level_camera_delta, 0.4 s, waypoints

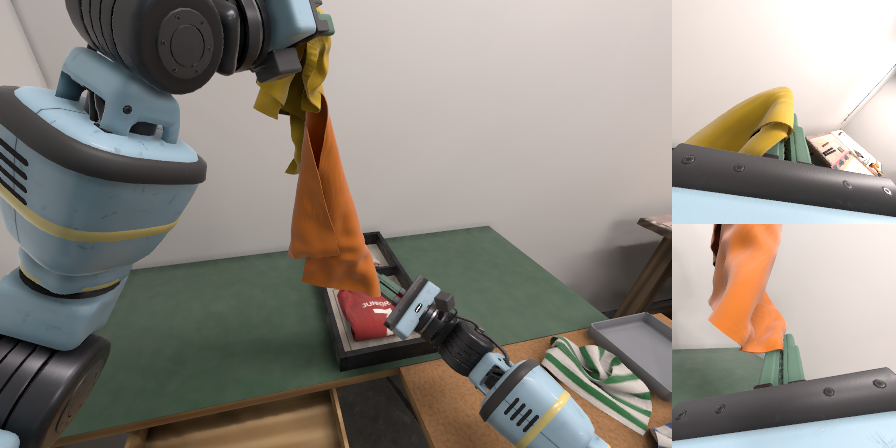R 68 394 476, -77 -32 56, 64 -45 63, 2. L -19 -19 427, 51 -3 86, 81 -32 -49, 4. Base. Head -12 30. Camera 1430, 0 50 87, 100 0 0

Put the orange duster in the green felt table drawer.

R507497507509508478498 L451535507496492508496 B500500500
